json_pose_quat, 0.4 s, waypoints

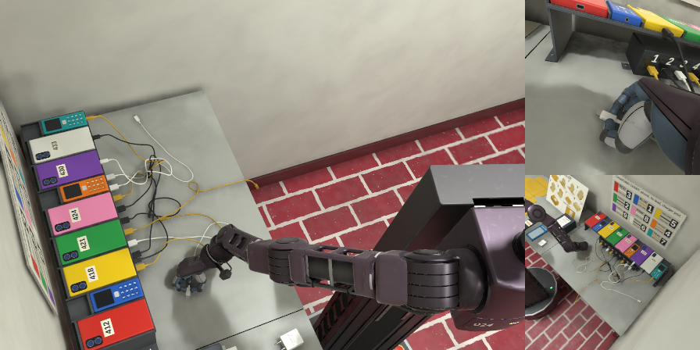R -134 -567 -3, 42 -6 -91, -14 -99 0, 2, tips 15 28 90, 16 48 91, 6 37 60, -8 34 54, -18 33 48. Base. Camera 398 -602 1450, -51 15 -84, 9 99 12
{"arm": {"position": [-0.134, -0.567, -0.003], "rotation": [0.015, 0.974, -0.067, 0.217], "gripper": 0.002, "thumb": [0.015, 0.028, 0.090], "index": [0.016, 0.048, 0.091], "middle": [0.006, 0.037, 0.060], "ring": [-0.008, 0.034, 0.054], "little": [-0.018, 0.033, 0.048]}, "base": [0.000, 0.000, 0.000]}

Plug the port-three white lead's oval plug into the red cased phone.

{"arm": {"position": [-0.134, -0.566, 0.021], "gripper": 0.000, "thumb": [0.015, 0.034, 0.087], "index": [0.016, 0.041, 0.088], "middle": [0.006, 0.037, 0.055], "ring": [-0.008, 0.034, 0.051], "little": [-0.017, 0.033, 0.045]}}
